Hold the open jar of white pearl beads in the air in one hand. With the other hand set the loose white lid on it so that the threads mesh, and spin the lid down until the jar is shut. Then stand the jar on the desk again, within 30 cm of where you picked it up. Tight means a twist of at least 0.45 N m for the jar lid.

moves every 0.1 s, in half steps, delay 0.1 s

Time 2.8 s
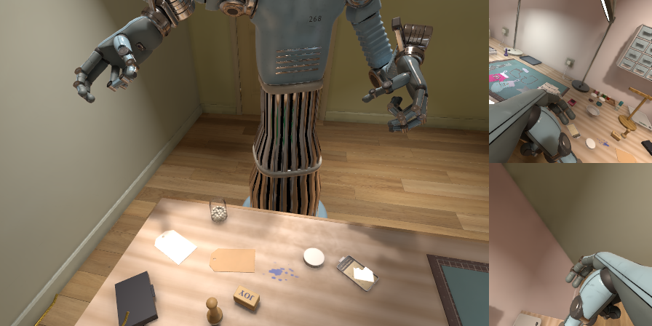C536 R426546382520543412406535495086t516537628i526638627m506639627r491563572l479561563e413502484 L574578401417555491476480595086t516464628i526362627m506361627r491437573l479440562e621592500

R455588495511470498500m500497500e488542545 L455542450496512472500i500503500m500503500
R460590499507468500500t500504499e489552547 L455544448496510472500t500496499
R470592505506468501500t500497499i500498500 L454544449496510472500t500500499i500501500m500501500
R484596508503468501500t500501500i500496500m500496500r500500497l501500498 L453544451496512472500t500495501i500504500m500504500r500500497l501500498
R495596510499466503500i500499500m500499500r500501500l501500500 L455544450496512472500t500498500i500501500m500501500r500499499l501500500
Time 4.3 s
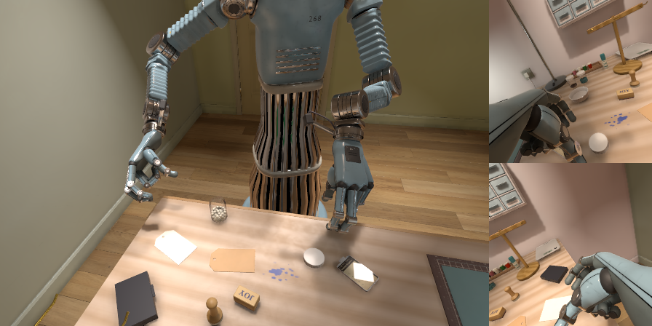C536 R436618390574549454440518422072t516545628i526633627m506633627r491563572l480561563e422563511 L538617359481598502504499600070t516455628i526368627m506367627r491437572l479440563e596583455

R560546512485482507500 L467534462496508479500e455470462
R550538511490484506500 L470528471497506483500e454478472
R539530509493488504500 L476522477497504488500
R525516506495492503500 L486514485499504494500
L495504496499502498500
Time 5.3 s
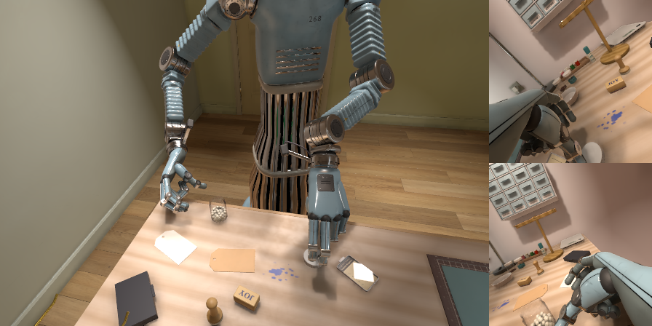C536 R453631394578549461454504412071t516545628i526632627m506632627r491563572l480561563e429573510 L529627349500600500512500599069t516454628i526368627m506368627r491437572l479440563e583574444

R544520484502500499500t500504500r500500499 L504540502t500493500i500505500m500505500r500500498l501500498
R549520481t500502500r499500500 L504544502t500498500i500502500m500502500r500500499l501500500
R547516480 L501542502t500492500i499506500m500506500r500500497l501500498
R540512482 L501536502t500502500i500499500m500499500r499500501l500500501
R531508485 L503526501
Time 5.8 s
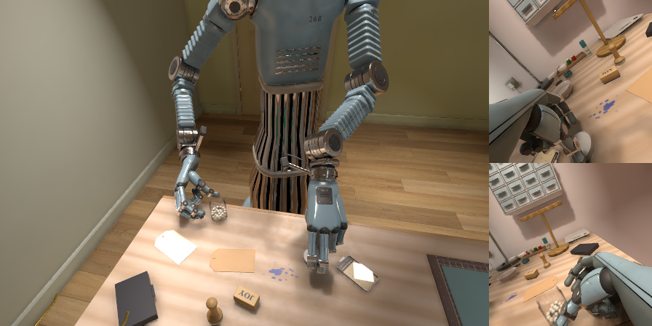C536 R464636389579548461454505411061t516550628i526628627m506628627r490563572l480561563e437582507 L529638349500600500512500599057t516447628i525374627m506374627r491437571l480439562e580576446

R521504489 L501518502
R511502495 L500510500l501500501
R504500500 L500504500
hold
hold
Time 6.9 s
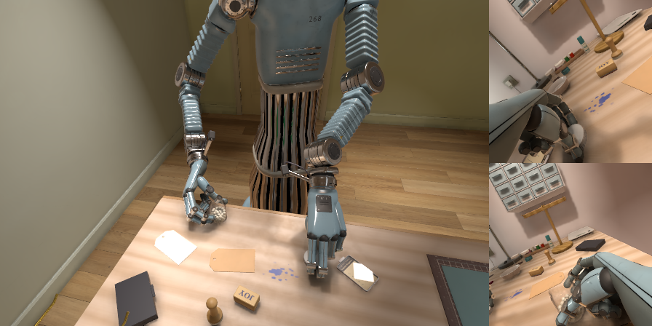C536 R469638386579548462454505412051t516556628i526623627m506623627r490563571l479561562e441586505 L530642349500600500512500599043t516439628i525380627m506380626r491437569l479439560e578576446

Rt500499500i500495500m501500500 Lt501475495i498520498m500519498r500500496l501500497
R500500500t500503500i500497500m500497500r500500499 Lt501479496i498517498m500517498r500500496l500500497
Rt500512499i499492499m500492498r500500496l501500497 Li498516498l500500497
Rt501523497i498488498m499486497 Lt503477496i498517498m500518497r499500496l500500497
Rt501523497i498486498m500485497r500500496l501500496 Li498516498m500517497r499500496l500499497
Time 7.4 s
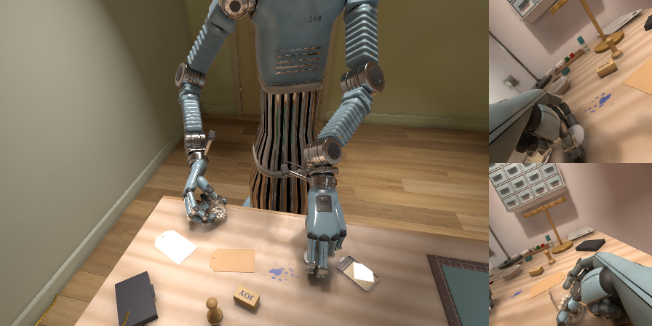C536 R469638386579548461454505412044t517560628i526619627m507620627r491563571l479561562e441586505 L530642349500600500512500599041t515439627i526382627m506381627r491438563l479439554e578576446

R500498500t501522496i498483498m500483497r500500496l501500497 L501500502500498500500
R504486500r500500496l501500497 L499482503500496500500t502478496i498515498m500516497r500499498l500499498
R510470496r499500496l501500497 L498458504500494500500r500498499
R519454493498498501500i499482497r499500496l500500497e508504509 L496430505500492500500t502479497i498514498m500515497
R530448488498496501500e519512507 L493414507500490500500t502481497m500514497r499498499
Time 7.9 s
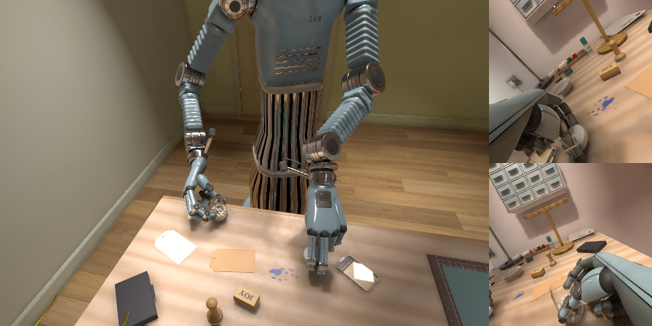C536 R470635386579548462454505412039t516564628i525619628m507620627r491562565l480561557e442586506 L530638349500600500509500600041t516439627i526383627m507381627r491438559l478438551e579576446

R551454480498492501500r500500496l500500497e530522495 L487404510500488500500t502482498i498513499r499498499
R567464472497490502500e543530482 L484400512502484499500t502483498i498512499m500513498
R576476467497490502500t501525494i498480497m499480496r500501497l500501497 L478402518502474499500
R579486467497490502500 L471406525500466500500
R575488469497492502500 L466414528500464500500e453462473
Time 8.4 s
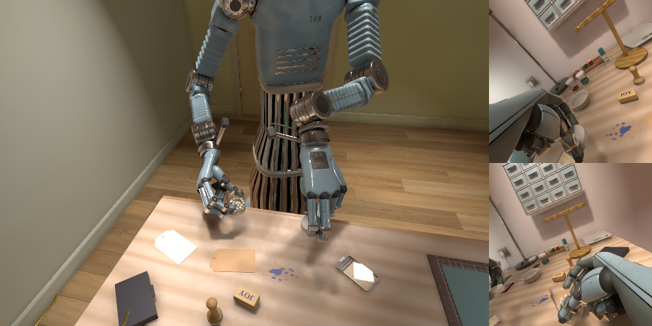C536 R485624380580549466460502408039t516564627i526619628m507620627r491562560l478562553e451592503 L526612353500600500493500600041t517439627i526382628m507381628r490435558l478438551e578574444

R569490471497494502500r499502499l501500499e560528472 L466424528502466499500e459446464
R564490474497494502500e554522473 L464448532502472499500e459448469
R554492478499494503500e538514474 L460472537502478499500e461456479
R542494483499494503500e527508479 L460494534502484499500e465468489
R532496487e520506483 L466508528500488500500e471480495
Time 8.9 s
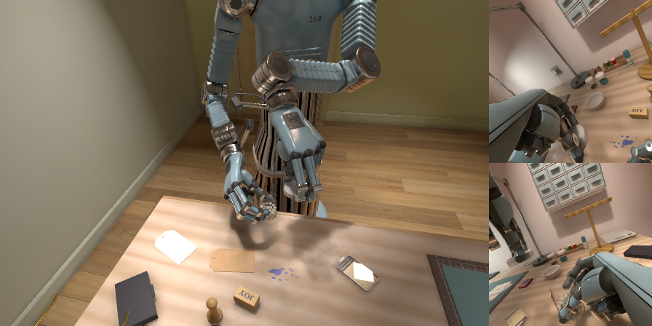C536 R504622372581550471466499406038t516565627i526619628m506620628r490564558l478562551e464598495 L516596361500600500465500594041t517439627i526382628m507381628r490435558l478438551e567563437

R519498493e511504491 L483508518e485490498
Re503502498 L496502505
hold
hold
hold
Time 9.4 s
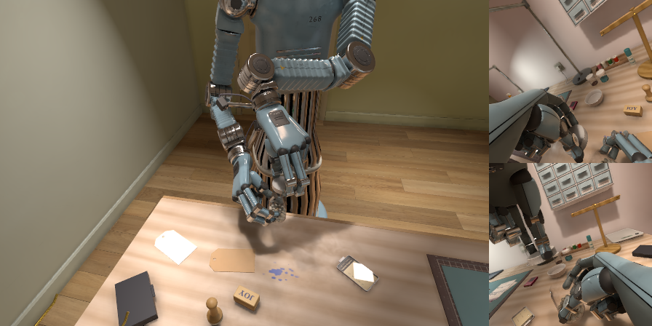C536 R508621370582551472468499405038t516565627i526619628m506620628r490564558l478562551e467599493 L512597365500600500460500592041t517439627i526382628m507381628r490435558l478438551e564560437

R501498502 L495510508501500497500e496494498
L490520514e495490496
L488528515501500497500e493492497
L490534514501500497500e493494497
L492534510e496494498
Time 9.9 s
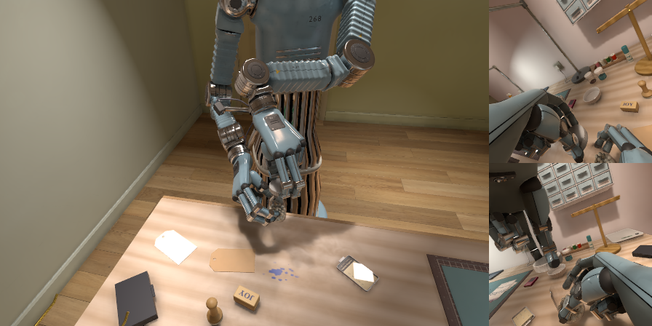C536 R508621370582550472468499405038t516565627i526619628m506620628r490564558l478562551e467599493 L510601367502600500460501592041t517439627i526382628m507381628r490435558l478438551e563559436

L496530505e498492497
L499524503e499494498
L501520502e499496498
L501514502e501496497
L500510500e500494496
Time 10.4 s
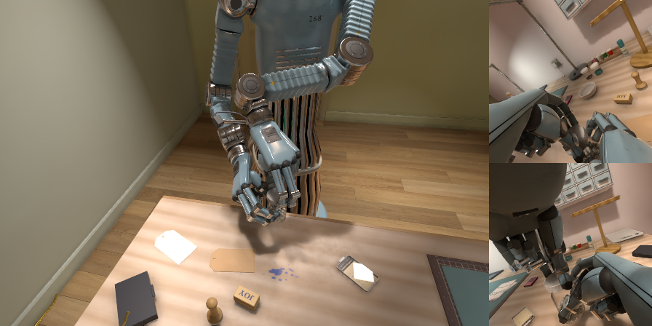C536 R508621370582551472468499405038t516565627i526619628m506620628r490564558l478562551e467599493 L509609369502600500460501592041t517439627i526382628m507381628r490435558l478438551e562557436

L500508500e500494496
L501508502e498496497
L502506499e499496498
hold
hold
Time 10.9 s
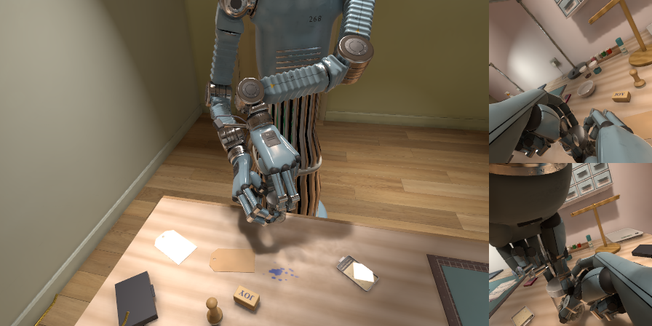C536 R508621370582551472468499405038t515565627i526619628m506620628r490564558l478562551e467599493 L509611369502600500460501592041t517440627i526382628m507381628r490435558l478438551e562556435

hold
L500502500500526500500t502483498m499513496e542490483
L502504499500554500500
R503496501 L506504499500576500500e616488477
L506504501503590501500
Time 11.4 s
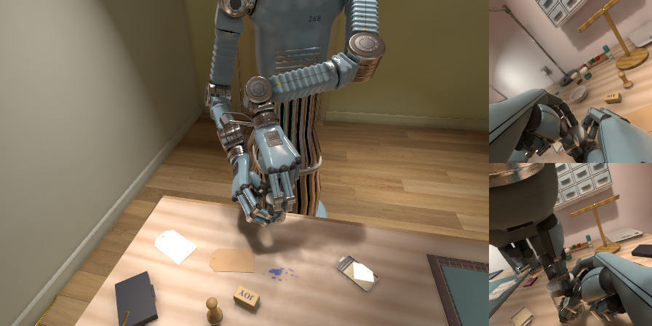C536 R508621370582550472468499405038t515565627i526619628m506620628r490564558l478562551e467599493 L509611369502600500479501598041t517440627i526383628m506382627r490435558l478438551e571554432

L504504502503598501500
L504504502501596502500
L503502501499576503500
L503502501499556503500
L503504501501550502500
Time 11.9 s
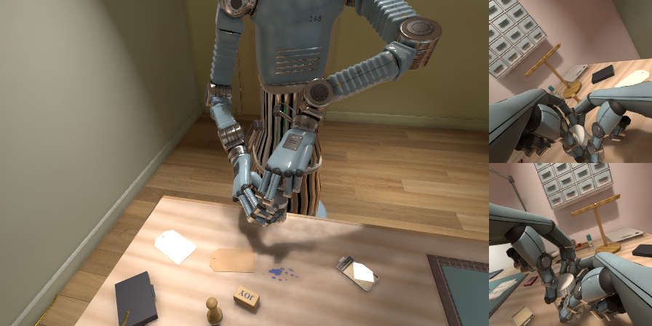C536 R508622370582551472468499405038t515565627i526619628m506620628r490564558l478562551e467599493 L509612369502600499558500581041t518440627i526383628m506382627r490435558l478438551e598546429

L501506502503548501500e485420476
L499506503503538501500t501481498i499513498m501513497
R502494499498498501500 L502502499500524500500
L503502498497516499500e482478494
L502504499499516498500e502518503
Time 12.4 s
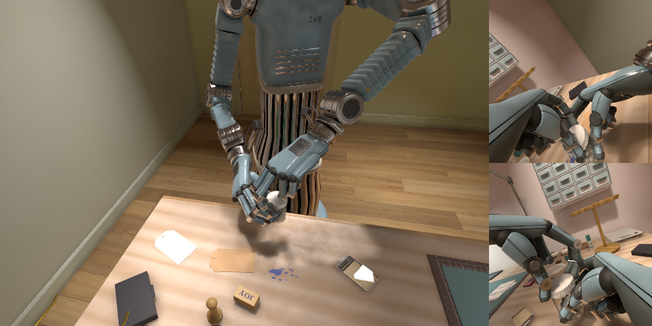C536 R508621370582550471467499405038t515565627i526619628m506620628r490564558l478562551e467599493 L509612369500600500584500555041t518440628i526383627m506382627r490435558l478438551e594527424

L501504502499520498500
L499504503499520498500
L499506503499518498500t499482498i498511499m500511498
L498506504500514500500t500492499i499505500m500505499
Lt500501500i500499500m500499500
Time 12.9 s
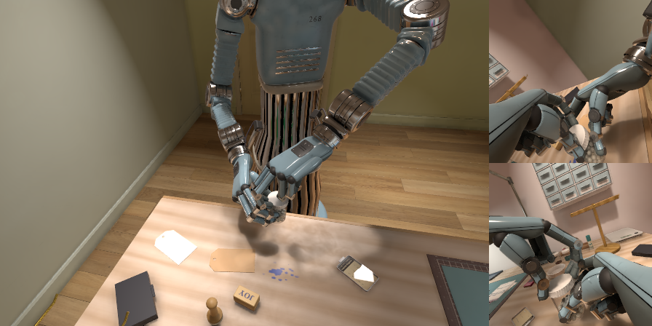C536 R508621370582550471467499406038t516565627i526620628m506620628r490564558l478562551e467599493 L510611368500600499591501542041t518441628i526383627m506383627r490435558l478438551e597536426

R501496502 Lt500503500i500498500m501497500
L498504504501504497500i500498500m501497500
Lm501497500
Lt499501500i500499500
Lm501497500
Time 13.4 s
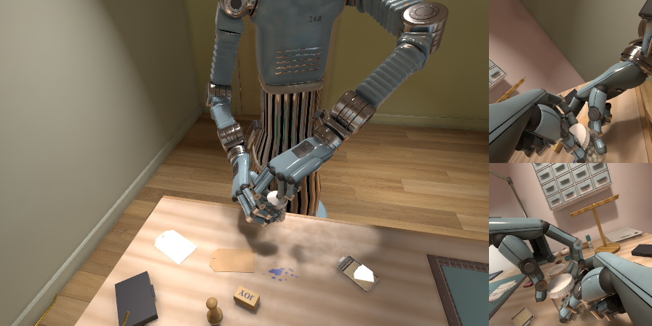C536 R508621370582550471467499405038t515565627i526619628m506620628r490564558l478562551e467599493 L510611368500600499592501539046t519444628i526380627m506382627r490435558l478438551e597538427

Lr501500500l499500500e498520504
Lt500499500m501496500e502534511
Lt500501500i499498500m501494500e499536510
L498498504501492497500t499503500i499494500m501490500r500501506l501502504e506514506
L497488502502476499500m501489500r500501505l502503506
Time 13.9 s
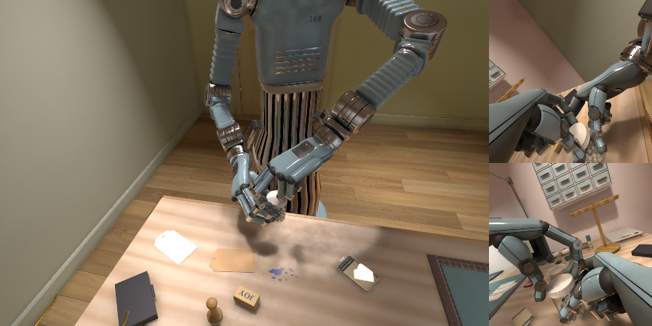C536 R508621370582550472468499405038t515565627i526619628m506620628r490564558l478562551e466599493 L510611368500600499592501539048t518444628i526379627m506381627r491435558l477438551e598544428

L495486503502468499500t498502500i499495500m501490500r500501509l501501505e510466494
L496494505502464499500l501500503e507494500
L497498502500460500500i499497501m500497501r500499505l501500502
L497498499500460500500i500498501m500499501r499500503l501500502
L498502501500448500500m500500501r499500503l501500502
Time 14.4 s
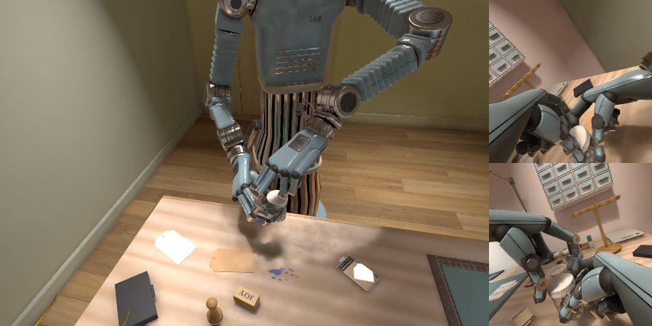C536 R508621370582550472468499405038t515565627i526619628m506620628r490564558l478562551e466599492 L510610369500600500576500565058t516447628i525373627m508370627r491437568l478440557e601543429

L498504501500430500500i501500500m500503500l501500502
L499500498500418500500m499504500r500500502l501500502e439558515
L500500496499416498500m499504500l501500502
L499502498499416498500i500499500r500500501l501499502
L498502501499416498500t500499500l501499502e383516509
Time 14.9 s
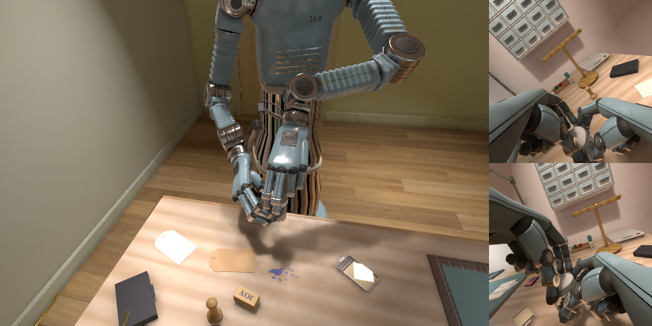C536 R508621370582551472468499405038t515565627i526619628m506620628r490564558l478562551e466599492 L509610368499600502521499598057t516447628i526374628m507373628r491437571l479440561e589557433

L498504501501428497500t500498500i500501499e394496507
L498506501501450497500t500492500i499505500m500505499r500500497l501500498e419482503
L501506502499472498500t500497500i500502500m500502499r500500499l501500500
L501502502499488498500t501491500i500505500m500506499r500500497l500500498
Lt501502500i501500500m500499500r500500501l500500502
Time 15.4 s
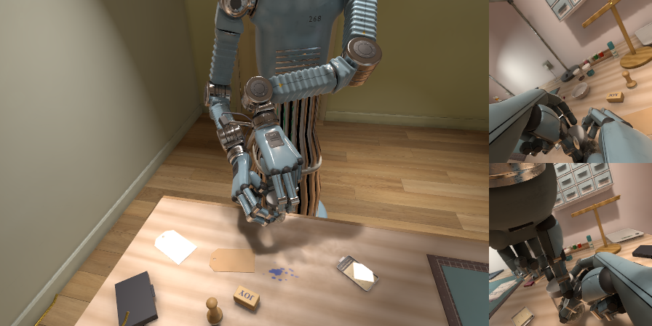C536 R508621370582551472468499405038t515565627i526619628m506620628r490564558l478562551e466599492 L509612369499600502466498594050t515444628i525376628m506377627r491437570l480439561e566557434

Lt501501500i500501500m500501501
Li500505500r500500502
Li500505500
Li500505500
Lt501495500m500503499r500500499l501500499
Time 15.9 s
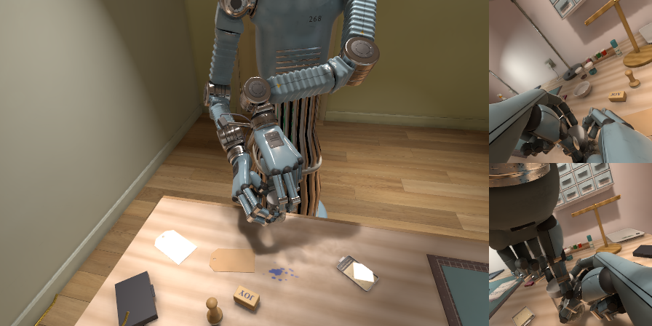C536 R508621370582550472469499405038t515565627i526619628m506620628r490564558l478562551e466599492 L509612368500600502465498593048t515445628i526381628m506379628r491437572l479439563e565557435

Lt502486499i499507499m500508498r500500496l501500497
Lt502477498i499512498m500513497l501500496
L500500500500516500500t502477498i498513498m500513498r500500496
L500502500498540501500t502475497i498516498m500515498r500500496l501500497e563500487
L503502501499564503500t502477497r499500496l501500497
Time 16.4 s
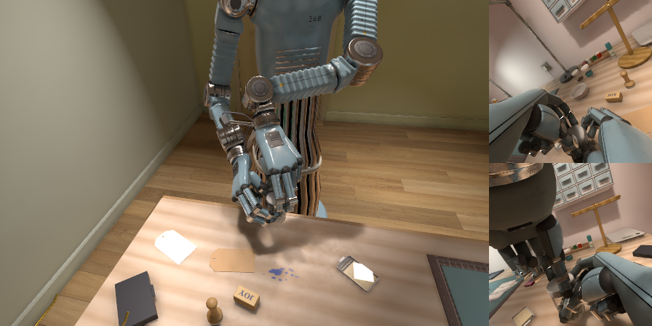C536 R508621370582550472468499405038t515565627i526619628m506620628r490564558l478562551e466599492 L509611369500600502474498596041t515440628i526383627m506382627r491437568l480439559e568557434

L503502498499584503500t503477496m500515497r499500496l500500497
L502502499499594503500r499500496l500500497e617474491
L503504501501596502500
L503502501499588503500r500500496l500500497
L503500501499572503500t502479497i499513498m500512498e536434482
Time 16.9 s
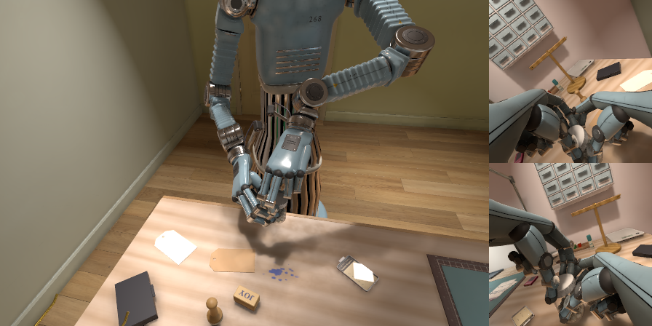C536 R508622370582551472468499405038t515565627i526619628m506620628r490564558l478562551e466599492 L509612369501600503552497585041t515441627i526384627m507383627r490438562l479439554e595551431

L502498499499544503500t501490499i499506499m500506499r500500499l500500499
L501498497499518503500t500501500i500500501m500500501r500500502l500500502
Lt500503500i500498500m500498500
Lt499503500i500498500m500497500
Ll501500500
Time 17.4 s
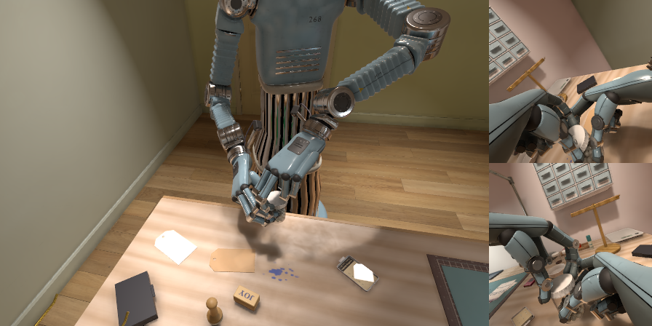C536 R508621370582550472468499405038t515565627i526619628m506620628r490564558l478562551e467599493 L509611369499600502573499568045t516443627i525382628m507381627r491438562l478439555e600541428

Lm500499500
L501496502500492500500t500505500i500491500m500495500r500500503l501500502
L501488502500478500500t500506500i501490499r500499505l501501505
L498488501501456497500t501505500i501490499l501500505
L497494499501434497500t501500500i500494499r500499505l501500505e464548511
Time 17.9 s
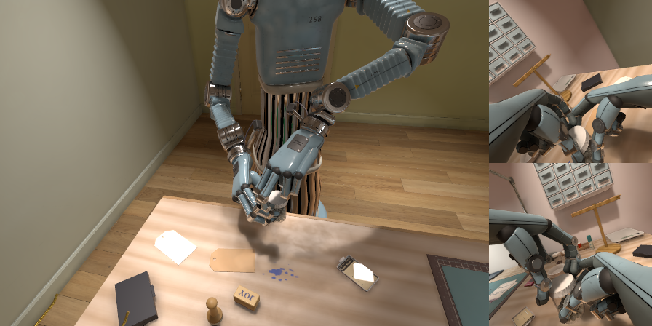C536 R508621370582550472468499405038t515565627i526619628m506620628r490564558l478562551e466599492 L510610369499600502565499576057t515448628i526375627m507376627r491438566l479439558e601544429

L499498498499422498500i500496500l501500502
L501500497499418498500r500500503l501500502
L500502500499418498500l501500502
L500502500498420497500t500499500m500501500r499500502e389514508
L498504501500432496500t500498500i500505500m500502500
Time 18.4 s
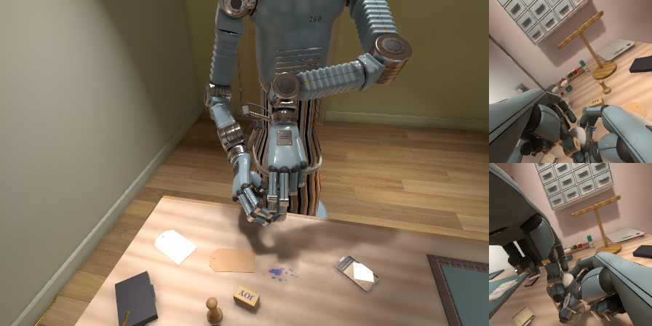C536 R508621370582551472468499405038t515565627i526619628m506620628r490564558l478562551e466599492 L509610368498600502496497600058t516447628i526370627m507375627r491437571l480439562e583556432

L499508503501450497500e419496510
L502508503499470498500i500505500e452492506
Lt500498500i499500500m500502500r500500499l501500499
Lt501499500i500502500m500500501r500500499l501500500
L500502500m500501500
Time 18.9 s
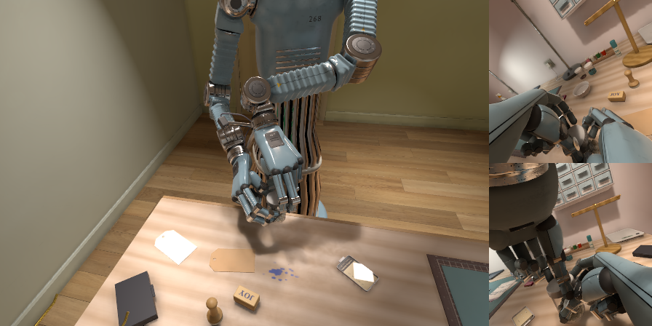C536 R508621370582550472468499405038t515565627i526619628m506620628r490564558l478562551e466599492 L509612369499600502465498594053t515446628i525375627m507377627r490437572l479439563e566555433

Lt501495500i500505500m500505500
Li500505500m500505500
Li500505500m500505500
Lt501500500i500505500m501500500
Lt501491500i499505500m500505499r500500498l501500498
Lt502482499i499509499m500511498r500500496l501500496
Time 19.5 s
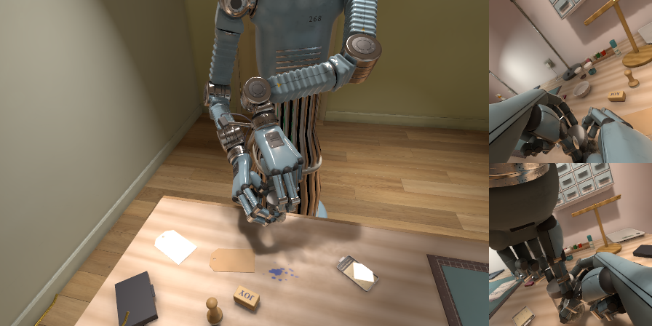C536 R508621370582550472469499405038t515565627i526619628m506620628r490564558l478562551e466599492 L509612369499600502465498594046t515444627i526381627m507381627r490437571l479440563e566555433

Lt502475497i499513498m499515497
Lr500500496l501500496
L500502500500514500500t503476496i498514498m500516496r500500496l501500497
L500502500498538501500m500516497l501500497
L502502499498564501500t503478497m500515497r499500496l501500497
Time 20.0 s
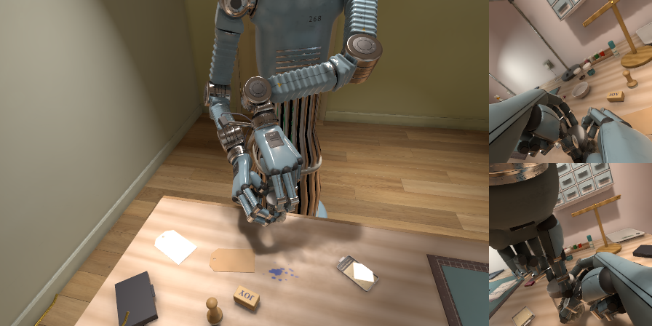C536 R508621370582550472468499405038t515565627i526619628m506620628r490564558l478562551e466599492 L509612369499600502469498595041t515440627i526383627m506382627r491437566l479439558e568555433

Rt504524495i498479496r500501499 L503502498498584501500t502480498i499512499m500514497r499500496l500500497e618484485
L504502500499594503500t502482498i499511499m500513497l500500497
L503504501501598502500t502482498i499510499r500500497l500500497
L501502502499588503500t502483498m500512497r500499497l500499497e564442489
L501502502499572503500m500512498
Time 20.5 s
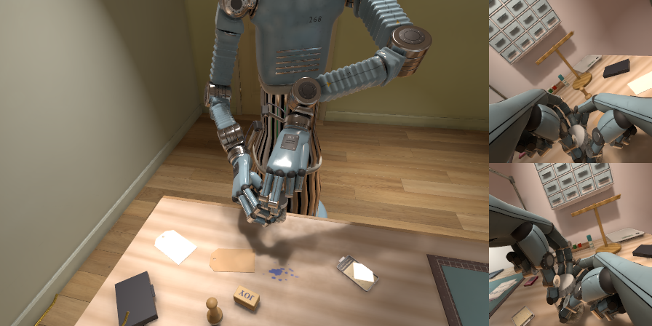C536 R508622370582551472468499405038t515565627i527619628m506620628r490564558l478562551e466599492 L509612369501600502545498589042t515441627i526383627m507383627r490438561l479439553e595550430

L502500499499546503500r499498498
L502500499499518503500
Li499509499m500511497r499498499
Lt501484498
L500502500m500510497
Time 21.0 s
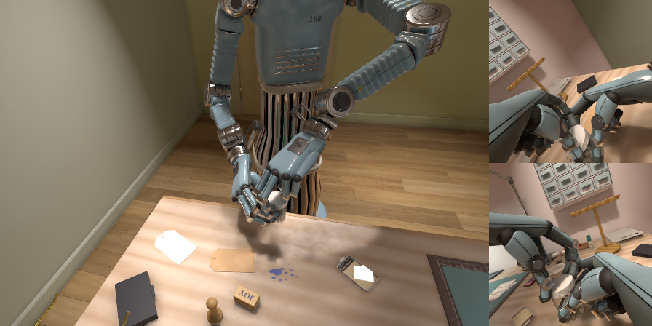C536 R508621370582550472468499405038t516565627i526619628m506619628r490564558l478562551e467599493 L509612369499600502573499568041t516441627i526383627m507383628r490436558l478438551e599539427

Lt500493500i500504500m500505499
Lt500501500i500499500m500500501r500501500
Lt500503500i500498500m500498500
Lt500503500i500497500m500497500
Lt500502500
Lt500501500
L501498502500492500500t500505500i500492500m500493499r500502503l501501504
L501490502502478499500t500506500i500491500m500492499r500501508
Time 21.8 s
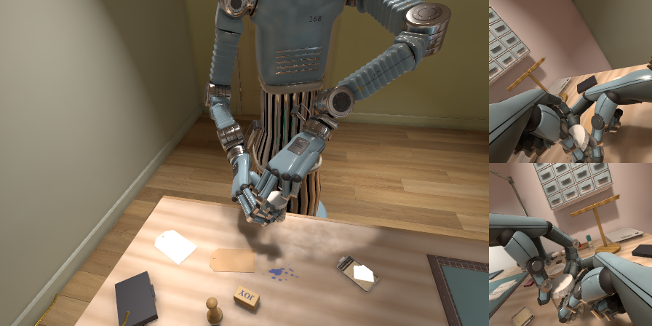C536 R508621370582550472468499405038t516565627i526619628m506619628r490564558l478562551e466599492 L509612369499600502573499568047t516444628i525381627m507380628r490437558l478438551e599539427

L501490502501458497500t500503500i500491500m500493499r501500507l501501508
L500496500501436497500i500494500m500496500r501500505
L501498497499424498500t500499500m500501500r500498505l500499504e446550508
L501500497499420498500i500496500r499499504l501500502
L499502498501420497500r499499504l501500503
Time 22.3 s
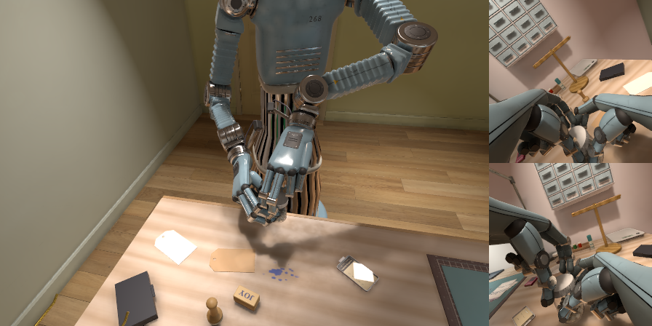C536 R508621370582550472468499405038t516565627i527619628m506619628r490564558l478562551e466599492 L510610369499600503535498594059t516448628i525373627m507372627r491438567l479439559e594550430

L498504501501420497500t500499500i500498500r500500503e392516508
L498504501501432497500t500497500i500504500m500503500l501500502
L499508503500452496500i500505500r500500501e421498509
L501508502501472497500t500498500i500505500e451494505
Li500500501l501500500e479496501
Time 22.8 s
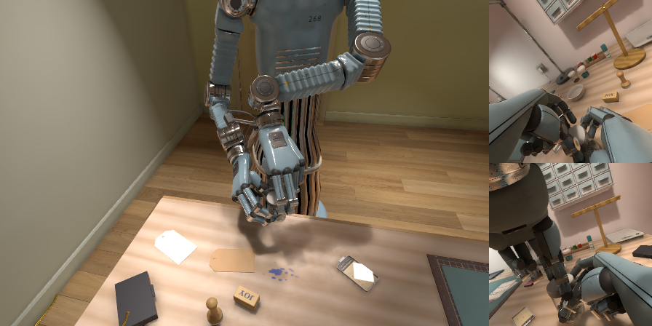C536 R508621370582551472468499405038t516565627i527619628m506619628r490564558l478562551e466599493 L509612369499600503471496596055t516446628i525374627m507376627r491437571l479439563e569554432

L500500500t501497500i500500501m500501500r500500498l501500498
Lt501500500i500501500r500500501l501500500
Li500504499m500505500r500500501
Li500504499
Li500505500m500505500
